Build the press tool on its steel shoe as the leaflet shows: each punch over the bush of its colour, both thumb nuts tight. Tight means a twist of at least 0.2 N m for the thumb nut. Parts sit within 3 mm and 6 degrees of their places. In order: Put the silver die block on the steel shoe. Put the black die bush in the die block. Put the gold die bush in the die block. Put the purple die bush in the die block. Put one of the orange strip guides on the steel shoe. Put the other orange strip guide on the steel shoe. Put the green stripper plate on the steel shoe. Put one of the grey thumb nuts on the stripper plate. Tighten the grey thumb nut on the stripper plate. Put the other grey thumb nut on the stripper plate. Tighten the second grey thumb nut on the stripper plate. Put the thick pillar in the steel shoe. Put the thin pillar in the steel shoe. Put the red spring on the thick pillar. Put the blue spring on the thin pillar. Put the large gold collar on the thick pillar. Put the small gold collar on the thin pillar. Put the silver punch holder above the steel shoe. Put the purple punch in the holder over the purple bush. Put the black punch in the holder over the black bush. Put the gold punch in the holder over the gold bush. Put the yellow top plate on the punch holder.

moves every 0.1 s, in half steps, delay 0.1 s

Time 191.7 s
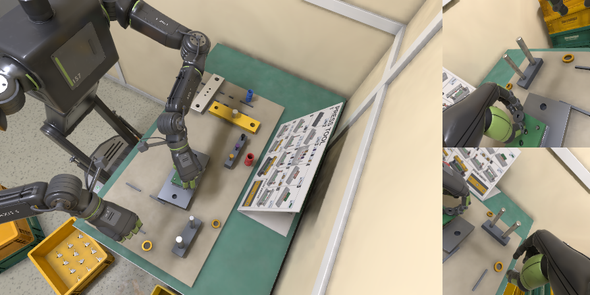C562 R453699294500600500593500464011t515528625i515566625m506543574r490540566l478539559e355655286 L487721335497600495450502586017t515469624i524438626m506437625r490457556l478458551e491666434

L499502503502536499500
L499502503502536499500
L499502503502536499500
L499502503500534500500
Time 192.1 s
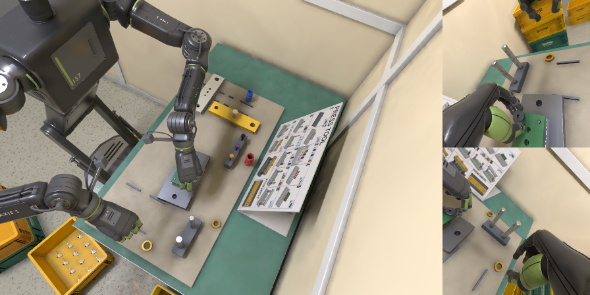C562 R453699294500600500593500464011t515528625i515566625m506543574r490540566l478539559e355655286 L487721335497600498475501597017t515470624i524438626m506437625r490457556l478458551e492665436

L499502503500534500500
L499502503499536498500
L499502503499536498500e497500490
L499500503502536499500
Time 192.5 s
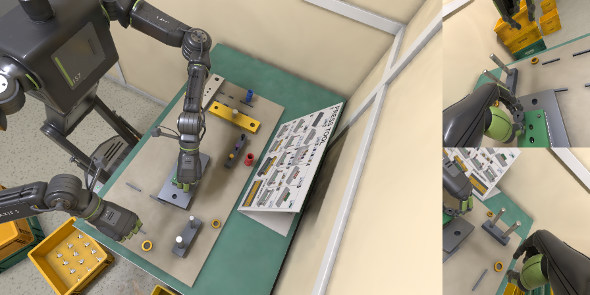C562 R453699294500600500593500464011t515528625i515566625m506543574r490540566l478539559e355655286 L487721335497600498501502600017t515470624i524438625m506437625r490457556l478458551e492665436

L499500503502536499500
L499502503500536500500
L500500504499536498500
L500500504501534497500
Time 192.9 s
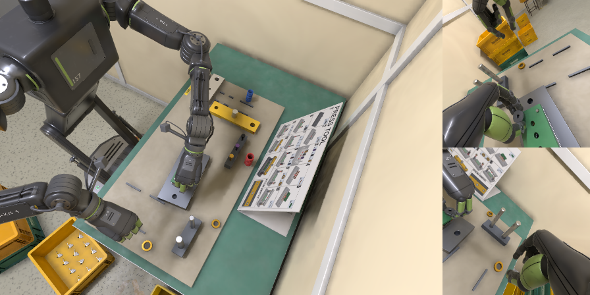C562 R453699294500600500593500464011t515528625i515566625m506543574r490540566l478539559e355655286 L487721335497600499528501596017t515470624i524438626m506437625r490457556l478458551e491666433

L499500503501534497500
L500500504499536498500
L500500504500536500500
L500500504502536499500
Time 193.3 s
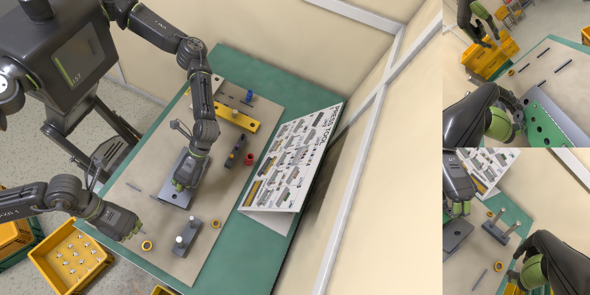C562 R453699294500600500593500464011t515528625i515566625m506543574r490540566l478539559e355655286 L487721335499600499552501585017t515469624i524438626m506437625r490457556l478458551e488668429

L499500503501534497500
L499500503499528498500e484490468
L500500504499520498500e489486474
hold
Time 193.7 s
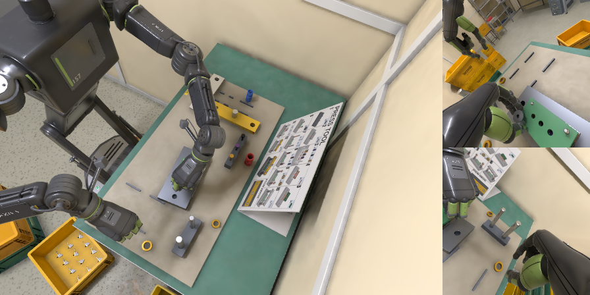C562 R453699294500600500593500464011t515528625i515566625m506543574r490540566l478539559e355655286 L487721335499600499570501571017t516470624i524438626m506437625r490457556l478458551e485667422

L500500504502504499500
hold
Lt501483495i498512496
hold
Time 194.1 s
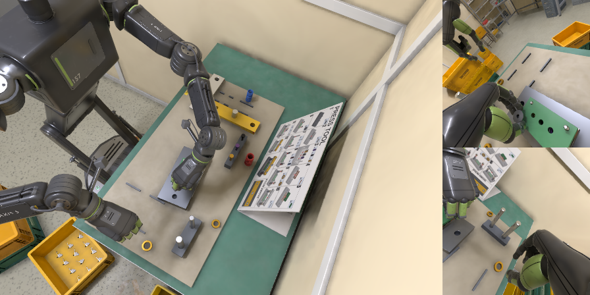C562 R453699294500600500593500464011t515528625i515566625m506543574r490540566l478539559e355655286 L487721335500600500572500569017t516470624i524438626m506437625r490457556l478458551e484666421

hold
Lt500491498i499506498m500503499
Lt501500500i499500500m500501500
Lt500502500i500498500m500498500
Lt500504500i500496500m500496500
Lt500508500i500490500m500491500r500501502l500501501
Li500490500m500490500r501504503l501502505
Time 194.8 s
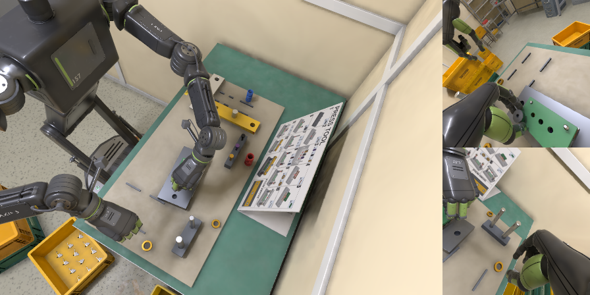C562 R453699294500600500593500464011t515528625i515566625m506543574r490540566l478539559e355655286 L487721335500600500572500569024t515473625i524434626m506433625r490457556l478458551e484666421

Lt500504500i500495500m500495500r500502506l500501504
Lr500501504l501502504
Li500501500m500502500r500500503l500501504
Lr500500502l501501504
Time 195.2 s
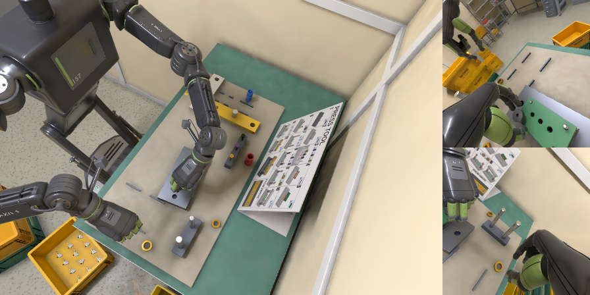C562 R453699294500600500593500464011t515528625i515566625m506543574r490540566l478539559e355655286 L487721336500600500572500569037t515479625i524427626m506427625r490460561l479461556e484666421

Li500501500r500500502l500500502
Lr500500502l500500502
Lr500500502l500500501
Rt500499500i500502501m500501501 Lr500500502
Rt500491501i500512502m499501511
Rt500476502i502524502m498512533
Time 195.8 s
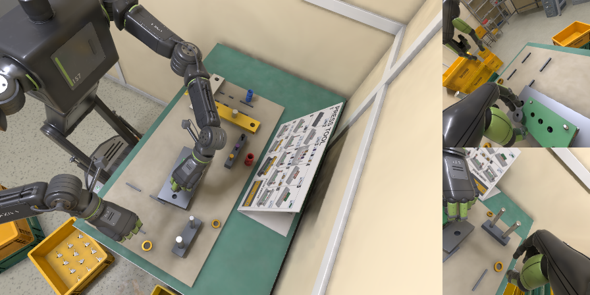C562 R453699294500600500593500464013t515527625i515568626m506543575r490540566l478539559e355655286 L487721335500600500572500569036t515479625i524428626m506428625r490460565l479461560e484666421

Rt500466500i506532499m497541547
Rt500470497i508526497m500554537
Ri506515497m502547515
Rm503526501
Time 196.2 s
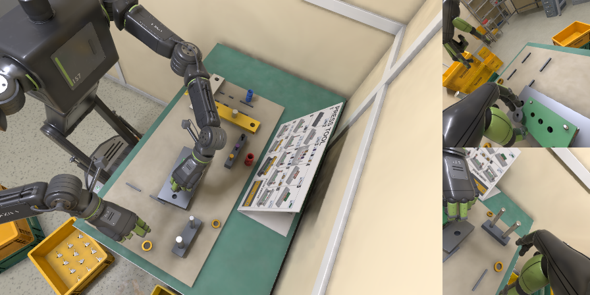C562 R453699294500600500593500464089t515492624i522603625m504589626r490540566l478539559e355655286 L487721335500600500572500569036t515479625i524428626m506428625r490460566l479461560e484666421

hold
hold
R499496503500494500500t500511501i500485501m500488500 L497482504
R500496504500484500500t500516501m500488500 L497464504
